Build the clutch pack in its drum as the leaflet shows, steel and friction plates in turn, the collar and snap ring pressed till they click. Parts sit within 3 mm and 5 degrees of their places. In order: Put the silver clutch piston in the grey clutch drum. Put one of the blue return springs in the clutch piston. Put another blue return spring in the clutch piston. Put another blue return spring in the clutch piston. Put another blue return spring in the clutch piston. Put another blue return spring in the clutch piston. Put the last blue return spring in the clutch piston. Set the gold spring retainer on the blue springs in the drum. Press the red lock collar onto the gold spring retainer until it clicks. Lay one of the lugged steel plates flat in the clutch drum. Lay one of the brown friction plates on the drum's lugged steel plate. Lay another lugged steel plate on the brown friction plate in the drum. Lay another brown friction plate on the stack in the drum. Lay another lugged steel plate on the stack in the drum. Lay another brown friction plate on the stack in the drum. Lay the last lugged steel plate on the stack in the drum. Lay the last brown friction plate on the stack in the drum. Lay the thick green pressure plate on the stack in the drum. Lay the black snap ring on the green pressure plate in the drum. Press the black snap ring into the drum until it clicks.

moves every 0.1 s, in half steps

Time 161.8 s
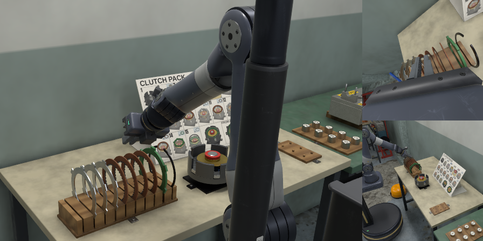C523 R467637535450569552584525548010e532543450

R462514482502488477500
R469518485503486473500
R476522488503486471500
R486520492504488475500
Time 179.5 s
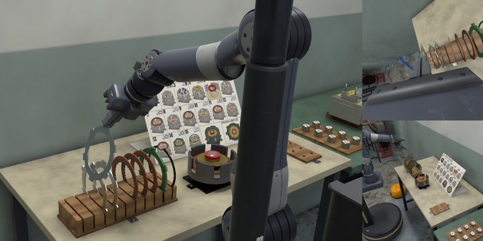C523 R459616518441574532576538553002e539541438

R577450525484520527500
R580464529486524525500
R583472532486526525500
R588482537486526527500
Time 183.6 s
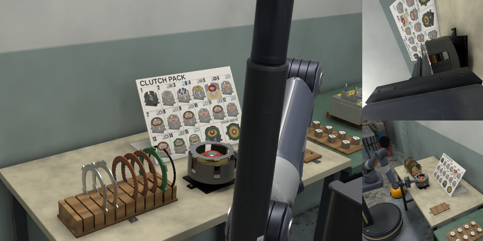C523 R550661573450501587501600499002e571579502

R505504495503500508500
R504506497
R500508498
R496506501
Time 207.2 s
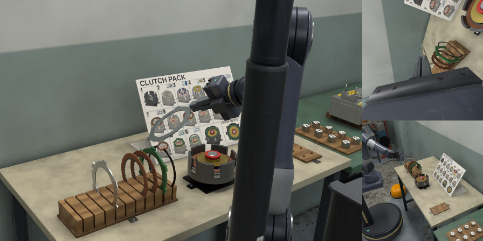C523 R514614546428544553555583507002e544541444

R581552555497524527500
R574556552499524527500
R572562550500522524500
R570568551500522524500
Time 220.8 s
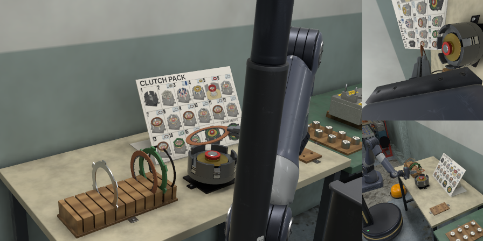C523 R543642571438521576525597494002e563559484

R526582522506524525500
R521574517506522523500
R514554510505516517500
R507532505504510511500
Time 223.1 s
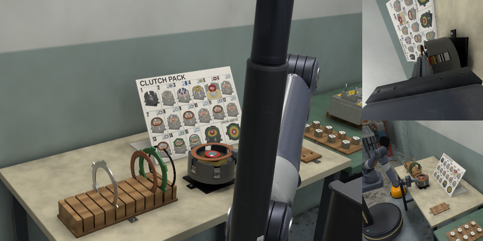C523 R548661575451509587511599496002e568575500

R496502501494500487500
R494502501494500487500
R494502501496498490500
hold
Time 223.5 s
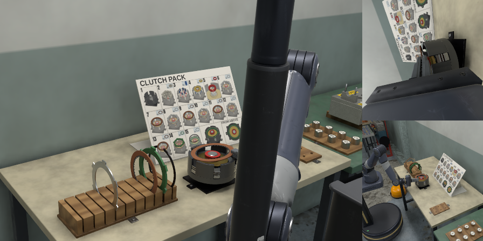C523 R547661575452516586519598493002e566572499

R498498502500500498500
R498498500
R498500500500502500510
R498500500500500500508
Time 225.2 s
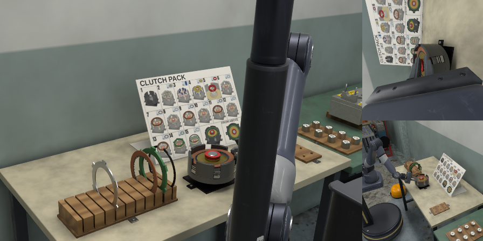C523 R549661574464547580556580478010e558560487

R512482490499482472500
R502472486501478473500
R486462480501474473500
R463454474504474475500
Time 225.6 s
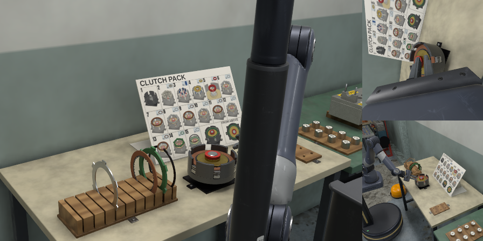C523 R549655571462555575574567488010e557555480

R442450470504474475500
R424452462502476477500
R416456460502476479500
R409460457503478481500
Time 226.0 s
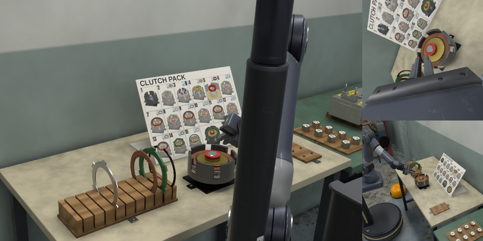C523 R534645564459560569585553505010e548547468

R407466457501480484500
R403468456502482486500
R405472458502484486500
R405476456502484486500
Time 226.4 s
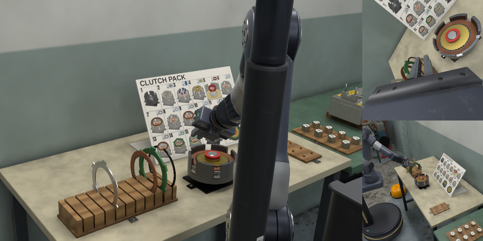C523 R513638554458564564589542517010e541543455

R405480458502484486500
R403484456502484486500
R403484456502484487500
R405488456502482487500
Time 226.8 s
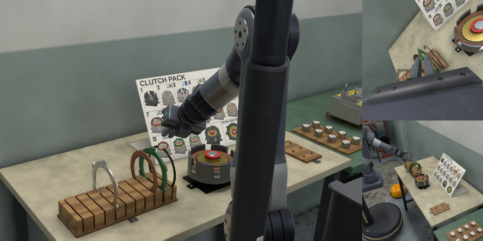C523 R492635545458568560591531528010e538542448

R403490454502482486500
R403494454502482486500
R403498454503482483500
R405508454503480481500
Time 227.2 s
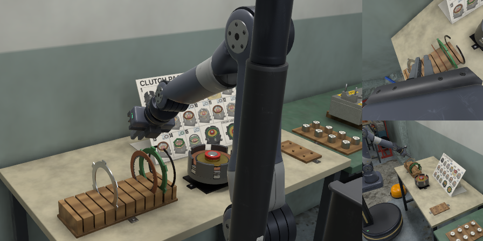C523 R471634535459572556589520541010e534542446

R407512455503478481500
R424522462502476479500
R444526469502476479500
R466524482501480484500
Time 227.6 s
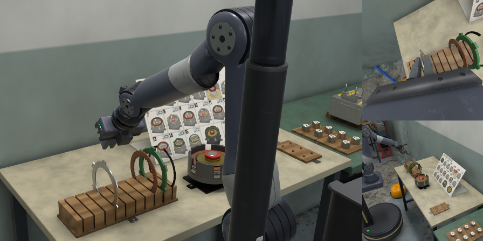C523 R455638527462577551583505556010e526544450

R486516492500488490500
R500508498499494494500
hold
R502500500
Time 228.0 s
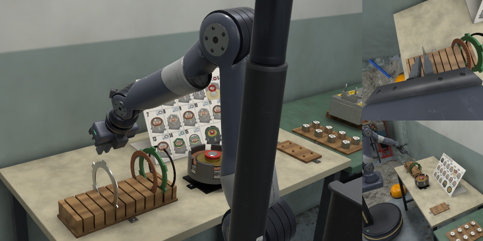C523 R453640526463579548580500560010e524544451

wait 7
R504500499
hold
hold
hold
hold
hold
hold
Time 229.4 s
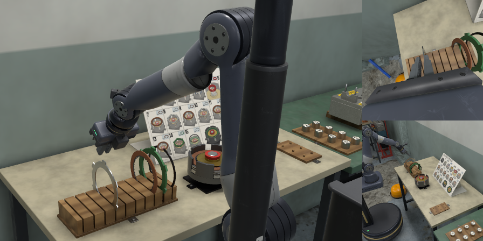C523 R453641526463579548580501560010e524544451

R502514500502500500503
R504528499
R504534499
R504528499
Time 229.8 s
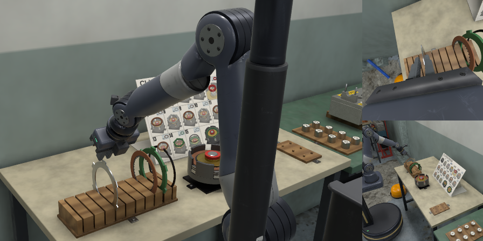C523 R453646526463579549580500560013e522545453

R502518500
hold
hold
hold
R502498500498500500487
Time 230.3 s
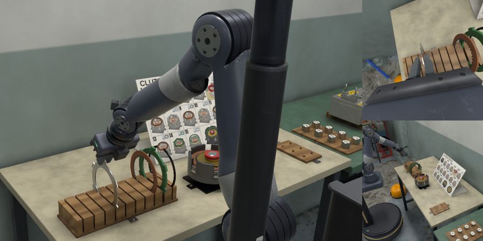C523 R453648526463579549580500560013e521546454

hold
hold
hold
hold
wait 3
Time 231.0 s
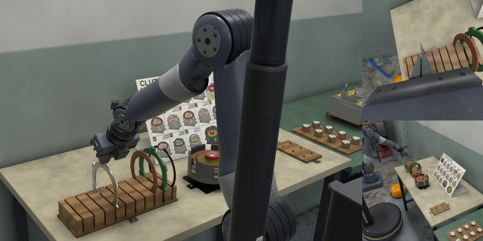C523 R453648526463579548580500560002e521546454

R502482500
R504462499500500502500
R513434496495500507500
R528414495488500514500
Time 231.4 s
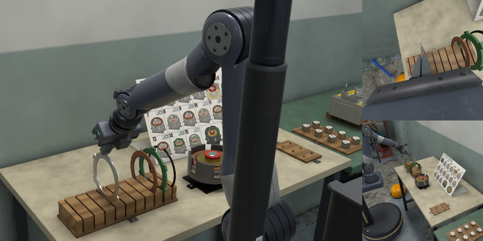C523 R455638526460579546580505560002e526544450

R542408497484500523500
R551414501480500528500
R558420506479502530500
R563428511479506530500
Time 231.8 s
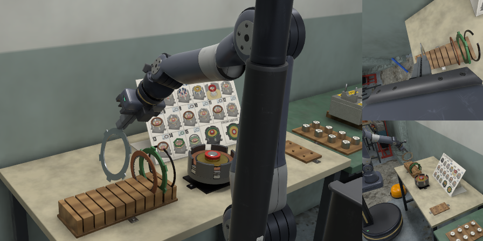C523 R466620526444576535576530557002e538541441

R568438515480512528500
R570448518482518525500
R571460520484524525500
R573470524486526525500
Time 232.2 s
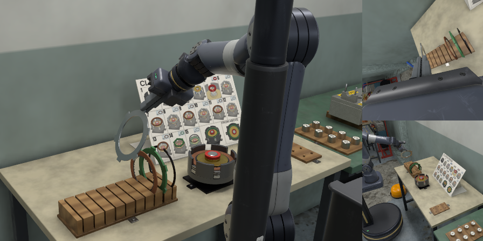C523 R481610530435568534575552541002e542541435

R576480527488526524500
R579490533488524524500
R580500537490524526500
R582508540490526526500
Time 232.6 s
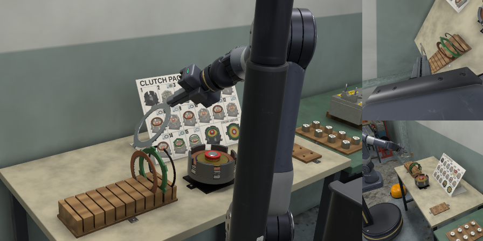C523 R498608537429557541569569523002e542541435

R581516543492526526500
R583526546493524528500
R584536550495524527500
R582544553497526527500
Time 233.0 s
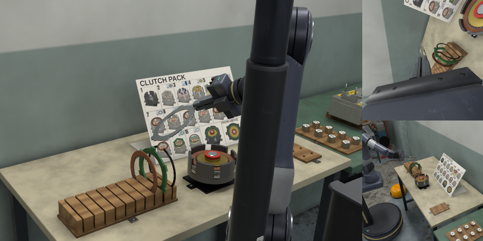C523 R516614548428545552557582507002e544541446

R578552551497526527500
R572558550499524527500
R570566551499524529500
R565570549501524528500
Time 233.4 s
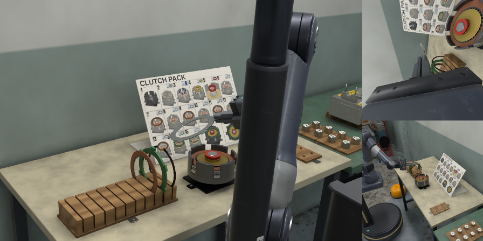C523 R532627559431531565539592497002e552546464

R561574546503524526500
R556576543503522526500
R552582542505524528500
R545584537507524527500
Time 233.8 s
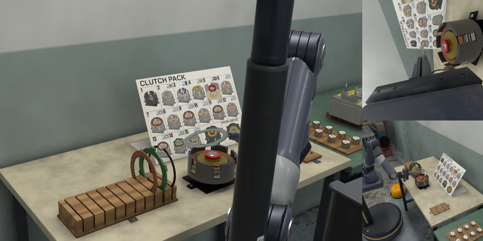C523 R544645568439516577519598495002e563559484

R538584530507524527500
R530578523506522525500
R519558515505518519500
R509536507504512511500
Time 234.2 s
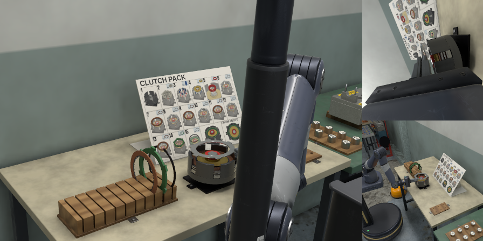C523 R550660573450503586503600498002e571576500

R502516500503506506500
R500502498
R500498498
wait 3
R498498498500500502500
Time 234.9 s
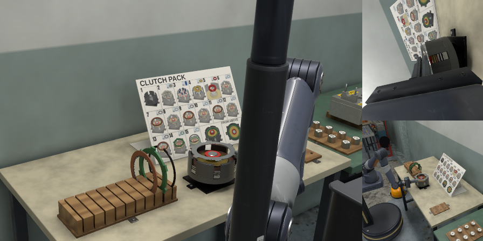C523 R550661573451502587502600499002e571578502

hold
R498498498
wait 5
R502498498503500504500
R503502495505500507500
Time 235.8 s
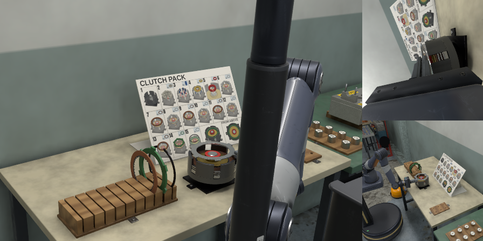C523 R550661573451501587501600499002e571579502

R503506495
R502508498503500504500
R500506498
R498504500
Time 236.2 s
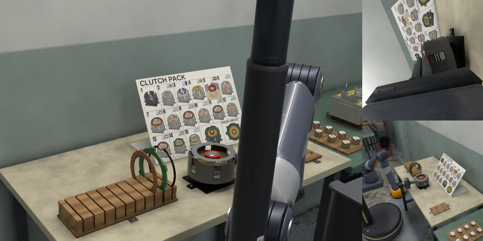C523 R550663573451498587498600501002e572582504

R496504501500500500500
R498506498500500498500
R500508498500500498500
R500508498500498498500
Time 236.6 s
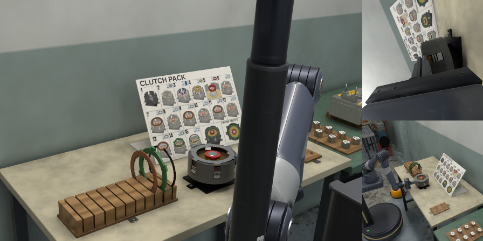C523 R550664573451499587499600500002e572582504

R500508500500500498500
R500508498499500496500
R500506498
hold
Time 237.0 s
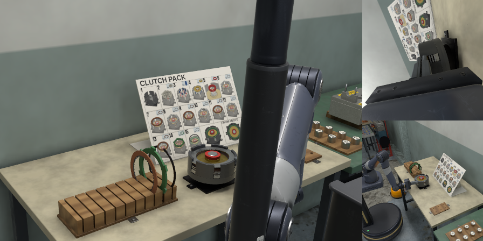C523 R550666573450501587502600499002e572583505

hold
hold
R500498498500500500510
R500498498500500500508
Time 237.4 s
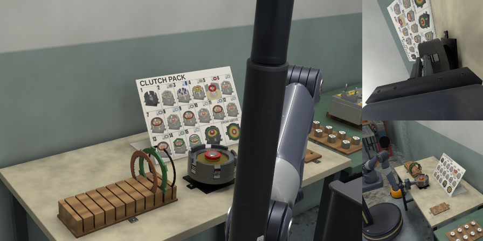C523 R550666573451502587502600499012e572583505

hold
hold
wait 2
R511498494
R520494488
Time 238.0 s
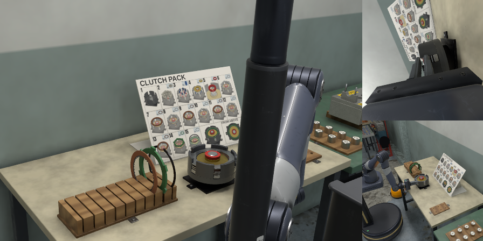C523 R552666572451502587502600499010e573583505

R524482486501496496500
R520468484502494487500
R508462486502490479500
R492460487503486471500
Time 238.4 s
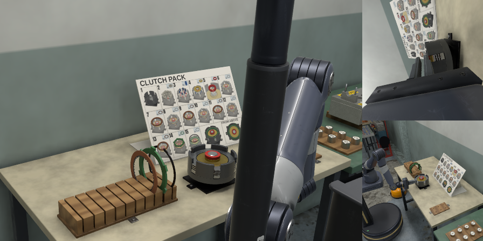C523 R554660569446506584513599501010e575577499

R480460489504482467500
R469458487504482467500
R459456485504482467500
R451456484504482467500
